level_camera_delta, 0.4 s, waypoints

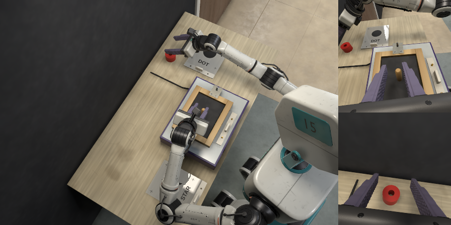R -37 1254 893, -69 60 40, 50 0 87, 77. L 86 1180 515, 33 64 69, 90 0 -43, 36. Base. Camera 1377, -4 92 39, 100 4 0

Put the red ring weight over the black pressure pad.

R492566504499500500500 L464442477500465500500 B500500500
